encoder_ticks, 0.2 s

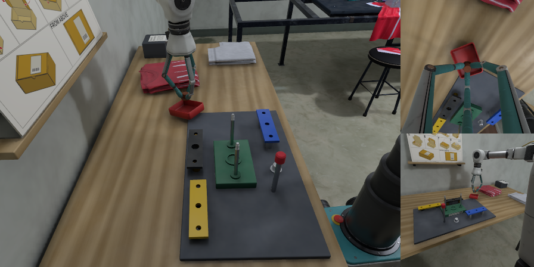R joints 93 47 -96 73 -89 84 31, 629 -282 82, -1 1 -100, -100 9 1, 15, tips 0 -15 198, 13 7 198, -11 7 199. Torso joints 315. Camera 626 473 542, -4 -77 -64, -100 8 -4
3105,2587,956,2881,1041,3000,2399,15,0,-15,198,13,7,198,-11,7,199,315

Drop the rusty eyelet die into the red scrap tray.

3095,2586,954,2879,1035,2986,2399,1,0,-9,197,5,3,196,-3,2,196,315
